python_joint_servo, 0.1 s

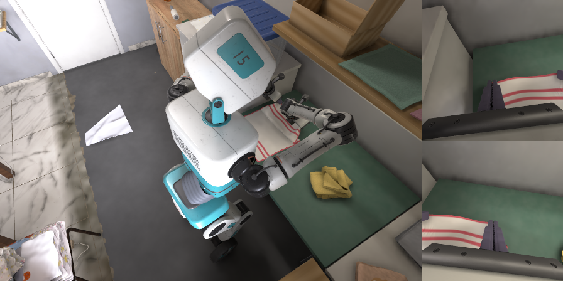R joints 110 12 -126 99 65 -61 106, 576 -66 502, 59 -8 -80, -13 -99 0, 2. L joints 89 36 -100 102 53 -63 69, 602 128 501, 59 -8 -80, -13 -99 0, 2. Torso joints 287. Base. Camera -238 -435 1452, 32 49 -81, 81 -58 -4
right.servo_j([1.923, 0.208, -2.193, 1.731, 1.132, -1.060, 1.853])
right.gripper.move(0.002)
left.servo_j([1.555, 0.636, -1.743, 1.780, 0.920, -1.108, 1.210])
left.gripper.move(0.002)
torso.move(0.287)
base.move(0.000, 0.000, 0.000)

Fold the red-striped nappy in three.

right.servo_j([1.877, 0.208, -2.181, 1.596, 1.214, -1.009, 1.707])
right.gripper.move(0.000)
left.servo_j([1.541, 0.572, -1.729, 1.622, 1.015, -1.073, 1.098])
left.gripper.move(0.000)
